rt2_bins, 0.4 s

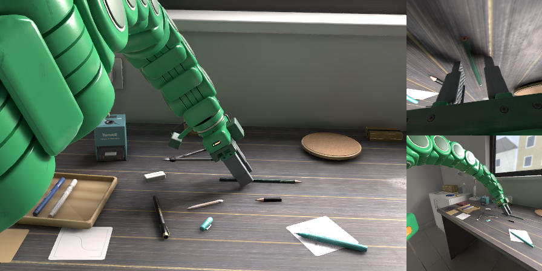R 779 330 18, 42 -34 -84, 64 77 1, 32. Camera 182 -304 489, 56 72 -41, 80 -61 1

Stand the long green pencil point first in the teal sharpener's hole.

0 128 127 129 128 128 128 255
